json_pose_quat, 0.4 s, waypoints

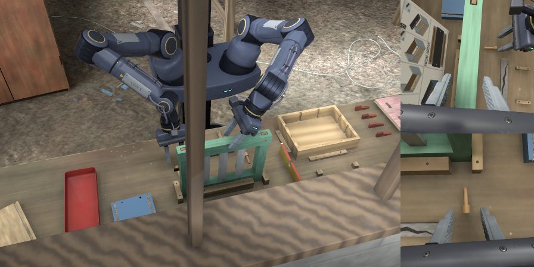R 477 -245 60, 32 2 -95, 6 -100 0, 42. L 600 -88 244, -1 -50 -87, -100 1 1, 50. Base. Camera 1387 -418 1143, -67 20 -72, 27 96 1
{"right": {"position": [0.477, -0.245, 0.060], "rotation": [0.004, -0.986, -0.028, -0.165], "gripper": 0.042}, "left": {"position": [0.600, -0.088, 0.244], "rotation": [0.186, 0.681, -0.685, 0.180], "gripper": 0.050}, "base": [0.000, 0.000, 0.000]}

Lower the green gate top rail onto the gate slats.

{"left": {"position": [0.570, -0.054, 0.258], "rotation": [0.161, 0.765, -0.595, 0.187]}}
